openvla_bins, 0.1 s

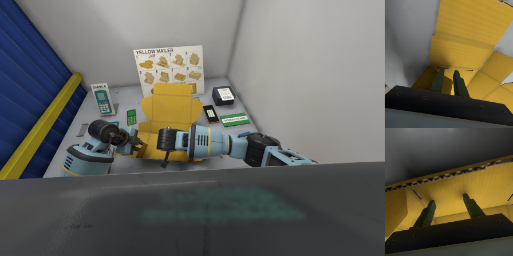R -78 97 642, 3 26 96, -100 -7 5, 66. L -247 93 624, 27 39 88, 5 -92 40, 22. Base. Camera 1436, 0 -61 -79

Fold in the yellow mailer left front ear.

128 128 128 128 128 128 152 134 131 127 128 128 128 50 128 128 128
